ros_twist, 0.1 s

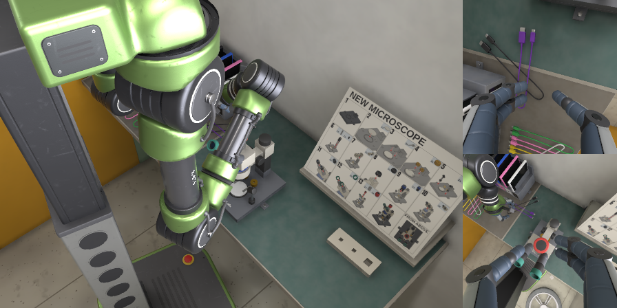R 344 60 1116, 28 33 -90, 78 -62 2, 47, tips 0 -33 145, 12 31 146, -12 31 146. L 340 314 826, 17 7 -98, -91 -37 -18, 38, tips 0 28 146, 12 -27 146, -12 -27 147. Base. Camera -59 -692 1991, 28 56 -78, 89 -45 0

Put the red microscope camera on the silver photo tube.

finished: true
